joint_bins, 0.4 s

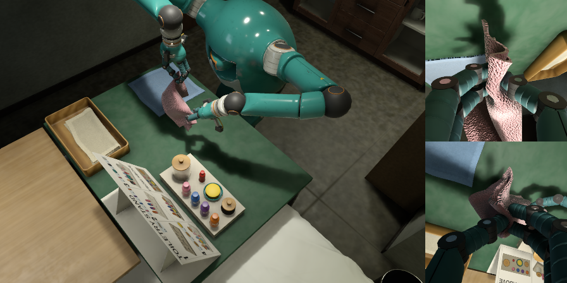R joints 149 42 -82 92 -58 93 151, 429 31 259, 0 0 -100, -37 93 0, 0, tips 0 5 142, 12 21 146, -12 20 145. L joints 135 99 -107 133 -61 33 43, 439 131 138, 21 -67 -71, 97 5 24, 0, tips 0 11 146, 12 -6 147, -12 -5 148. Torso joints 356. Base. Camera 942 719 1057, -43 -40 -81, -73 68 5

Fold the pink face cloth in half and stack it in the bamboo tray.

118 133 134 134 120 130 83 0 128 128 128 128 128 128 128 128 128 145 115 134 119 120 166 156 0 128 128 128 128 128 128 128 128 128 128 128 128 128
